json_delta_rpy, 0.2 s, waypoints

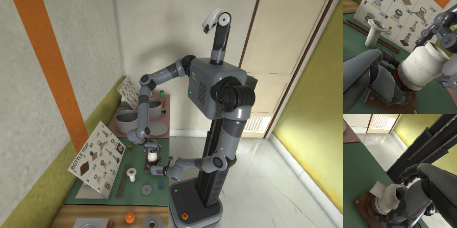R 368 -77 133, 0 1 -100, -100 -4 0, 77, tips 17 0 123, 28 93 125, 6 94 124, -13 40 67. L 368 -66 41, 0 -93 -38, -99 -5 12, 35, tips 17 -12 123, 27 -82 125, 6 -45 63, -14 -42 57. Base. Camera 501 663 930, -28 -79 -54, -95 30 4

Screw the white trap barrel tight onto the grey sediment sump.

{"right": {"position": {"x": 1.1, "y": 0.6, "z": -4.6}, "rotation": {"roll": -0.5, "pitch": -0.1, "yaw": 12.1}, "grip": 0.77, "thumb": {"thumb_x": 0.0, "thumb_y": 3.1, "thumb_z": 0.0}, "index": {"index_x": -0.7, "index_y": -3.1, "index_z": 0.0}, "middle": {"middle_x": 0.0, "middle_y": -3.1, "middle_z": 0.0}, "ring": {"ring_x": -0.2, "ring_y": 0.3, "ring_z": -0.8}}, "left": {"position": {"x": 0.1, "y": -0.8, "z": 0.0}, "rotation": {"roll": 0.4, "pitch": -0.3, "yaw": -0.8}, "grip": 0.21, "thumb": {"thumb_x": 4.6, "thumb_y": -32.2, "thumb_z": -7.0}, "index": {"index_x": -3.0, "index_y": 31.9, "index_z": -7.9}, "middle": {"middle_x": 0.0, "middle_y": 0.0, "middle_z": -0.1}, "ring": {"ring_x": 0.2, "ring_y": 0.4, "ring_z": 0.2}}, "base": {"forward": 0.0, "left": -0.1, "turn_left": 0.0}}
